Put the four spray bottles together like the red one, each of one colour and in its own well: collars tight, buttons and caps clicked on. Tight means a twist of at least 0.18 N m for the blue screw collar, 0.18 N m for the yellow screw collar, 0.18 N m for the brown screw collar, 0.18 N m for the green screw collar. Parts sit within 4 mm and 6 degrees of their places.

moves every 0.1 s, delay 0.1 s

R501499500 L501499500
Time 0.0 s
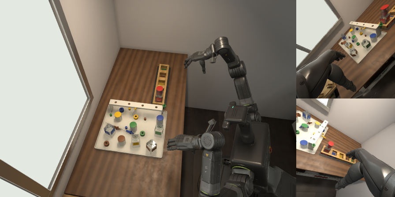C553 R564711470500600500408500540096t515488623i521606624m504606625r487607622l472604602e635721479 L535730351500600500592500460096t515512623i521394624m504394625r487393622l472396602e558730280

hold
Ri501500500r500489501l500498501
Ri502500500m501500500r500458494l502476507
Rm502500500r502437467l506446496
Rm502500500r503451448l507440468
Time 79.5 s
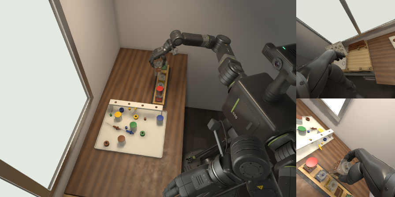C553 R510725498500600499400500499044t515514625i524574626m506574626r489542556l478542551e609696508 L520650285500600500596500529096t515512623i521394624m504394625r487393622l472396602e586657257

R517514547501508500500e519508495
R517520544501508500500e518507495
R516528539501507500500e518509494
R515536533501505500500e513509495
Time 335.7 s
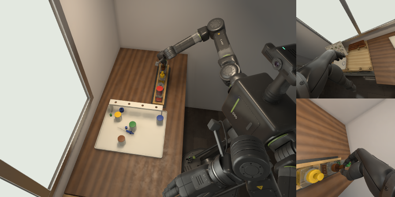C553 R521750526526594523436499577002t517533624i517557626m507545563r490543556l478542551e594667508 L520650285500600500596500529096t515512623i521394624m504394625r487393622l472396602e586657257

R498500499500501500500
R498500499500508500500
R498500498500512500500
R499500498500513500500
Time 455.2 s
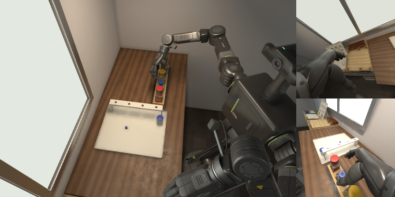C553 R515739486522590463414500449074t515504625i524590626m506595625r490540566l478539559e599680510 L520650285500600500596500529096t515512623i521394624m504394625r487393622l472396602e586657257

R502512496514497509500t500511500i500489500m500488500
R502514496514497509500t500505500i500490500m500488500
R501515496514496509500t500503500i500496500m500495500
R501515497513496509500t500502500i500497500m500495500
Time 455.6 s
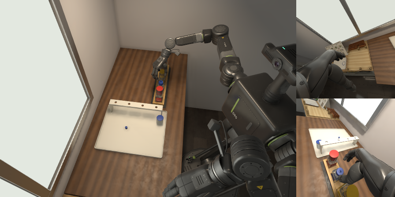C553 R515745485511598482416500445051t515513625i524578626m506580625r490540566l478539559e603678509 L520650285500600500596500529096t515512623i521394624m504394625r487393622l472396602e586657257

R501514497512497508500t500503500
R502514497510498506500t500504500m500497500
R501512497507498505500t501504499i500497499m500498499
R501510498t500501500i500500499m500499500
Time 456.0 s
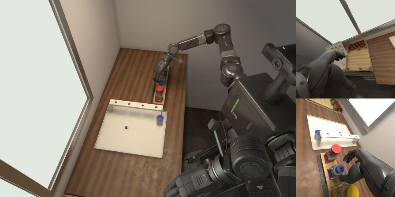C553 R515751485502600498419500442045t515517625i524576626m506577625r490540566l478539559e604677509 L520650285500600500596500529096t515512623i521394624m504394625r487393622l472396602e586657257

R501510499i500501500
R500509499
R500509499501500500500t500503500i500498500m500498500
R500506499t500506500i500495500m500495500
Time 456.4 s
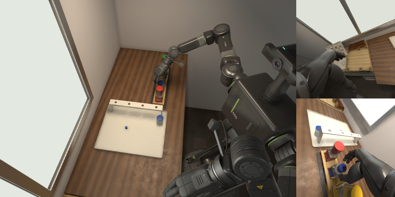C553 R515756485500600499419500441044t515517625i524576625m506576625r490540566l478539559e603677509 L520650285500600500596500529096t515512623i521394624m504394625r487393622l472396602e586657257

R500503499i500495500m500495500
R500501499500499500500t500505500i500496500m500495500
Rt500505500i500495500m500495500
Rt500505500i500495500m500495500
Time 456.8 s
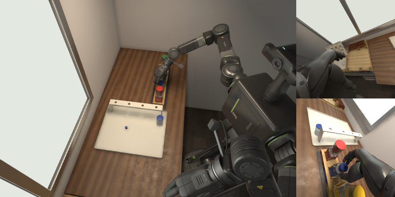C553 R515758485500600500420500440031t515523625i524570625m506570625r490540566l478539559e603677509 L520650285500600500596500529096t515512623i521394624m504394625r487393622l472396602e586657257

Rt500502500i500495500m500495500
R500499498500501500500t500500499i500501500m500495500
Rt500505499i500498500m500499500
R500499499t501513497i499495499m500497498r500500498l501500499
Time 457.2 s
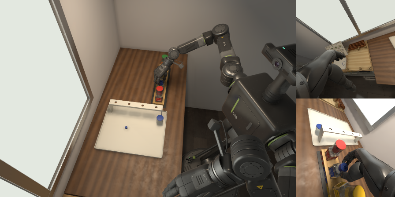C553 R515758485500600500419500441027t515524625i524568626m506565626r490540566l478539559e603677509 L520650285500600500596500529096t515512623i521394624m504394625r487393622l472396602e586657257

Rt501516496i499493498m500496497r500500497l501500497
Rt501512497i499495498m500496498r500500497
Rt501513497i499494498m500494498r500500497l501500497
Ri499493498r500500497e501505500
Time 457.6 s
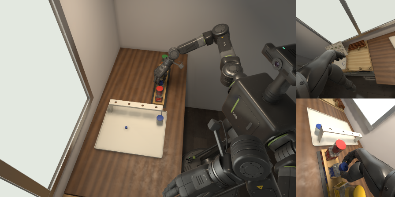C553 R515758485500600500419500441024t515527624i524567625m506566625r490540563l479539556e603677509 L520650285500600500596500529096t515512623i521394624m504394625r487393622l472396602e586657257

Rt502513497r500500497l501501498e504511500
Rr500500497l500500498e506516500
Rl500500498e507519500
Rr500501497l500500498e507520499 Le500498500
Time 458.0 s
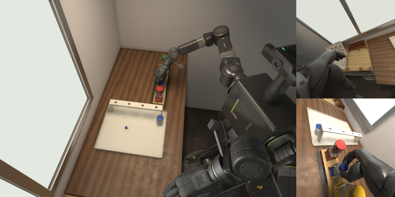C553 R515758485500600500419500441024t515527624i524567625m506566625r490540559l479539554e605683509 L520650285500600500596500529096t515512623i521394624m504394625r487393622l472396602e586658257

Rt501514497l500501498e507522498
Re507521498
Re506523497
Rt501515496i499492498m500493497r500502499l500501499e506524496
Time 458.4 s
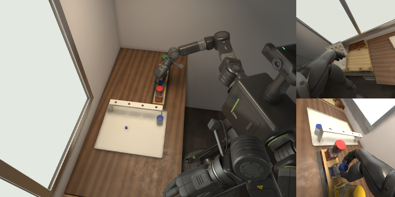C553 R515758485500600500419500441024t515527624i524567625m506566625r490541557l479540551e608692509 L520650285500600500596500529096t515512623i521394624m504394625r487393622l472396602e586658257

Re505525495
Rl500501500e503527494
Re503530492
Re502529491
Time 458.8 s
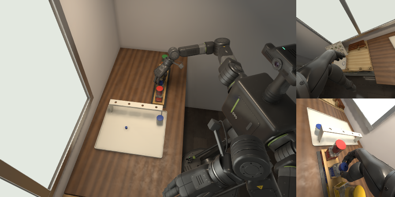C553 R515758485500600500419500441024t515527624i524567625m506566625r490543556l478541551e609704506 L520650285500600500596500529096t515512623i521394624m504394625r487393622l472396602e586657257

Re501527491
Re500520493
hold
hold
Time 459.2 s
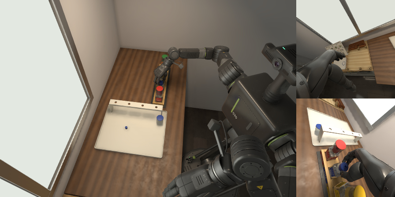C553 R515758485500600500419500441024t515527624i524567625m506566625r490543556l478542551e610712503 L520650285500600500596500529096t515512623i521394624m504394625r487393622l472396602e586657257

hold
R500499499500519500500e511503497
R500499499500538500500e519511492
R501499498500547500500e517516490
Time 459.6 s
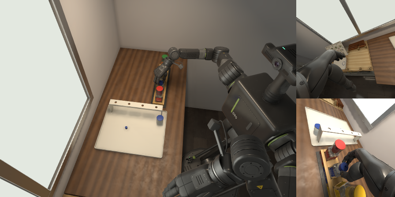C553 R515758485500600500410500456024t514527624i524567625m506566625r490543556l478542551e613713502 L520650285500600500596500529096t515512623i521394624m504394625r487393622l472396602e586657257

R500499498500549500500t503516496i499492498e508518490
R499499498500550500500e498520490
R499499499501553500500e485522491
R499499499501552500500
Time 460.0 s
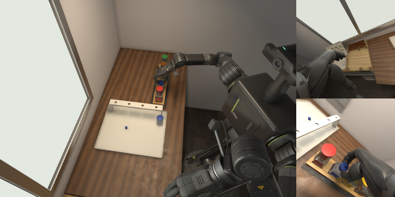C553 R515758485500600499403501525024t514527624i524567625m506566625r490543556l478542551e613722498 L521649285500600500596500529096t515512623i521394624m504394625r487393622l472396602e586657257

R499499499501536501500e478512497
R499499499501520500500
R500499499500512499500
R500499500500511499500
